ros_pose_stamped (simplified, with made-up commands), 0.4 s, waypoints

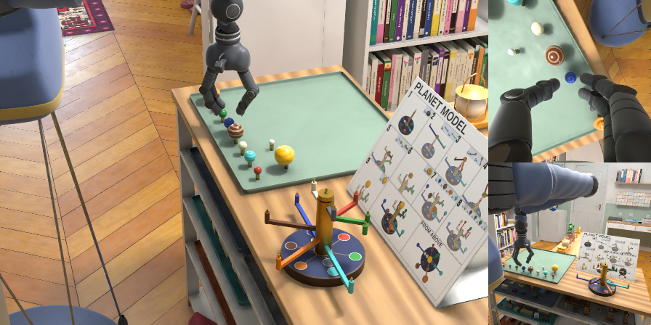R 559 110 81, 1 -1 -100, -87 49 -1, 34, tips 0 -29 176, 15 28 178, -15 27 178. Base. Camera 273 -1669 1047, 15 83 -53, 98 -18 -1
pose: {position: {x: 0.5586, y: 0.1099, z: 0.0811}, orientation: {x: -0.504, y: 0.864, z: -0.004, w: 0.001}}
gripper: {position: 0.0340}
thumb: {thumb_x: 0.0000, thumb_y: -0.0289, thumb_z: 0.1764}
index: {index_x: 0.0152, index_y: 0.0276, index_z: 0.1784}
middle: {middle_x: -0.0152, middle_y: 0.0275, middle_z: 0.1778}
base: {forward: 0.0000, left: 0.0000, turn_left: 0.000}

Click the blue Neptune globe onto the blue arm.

pose: {position: {x: 0.5582, y: 0.1082, z: 0.0495}, orientation: {x: -0.504, y: 0.863, z: -0.004, w: 0.001}}
gripper: {position: 0.0342}
thumb: {thumb_x: 0.0000, thumb_y: -0.0297, thumb_z: 0.1756}
index: {index_x: 0.0152, index_y: 0.0275, index_z: 0.1785}
middle: {middle_x: -0.0152, middle_y: 0.0269, middle_z: 0.1777}
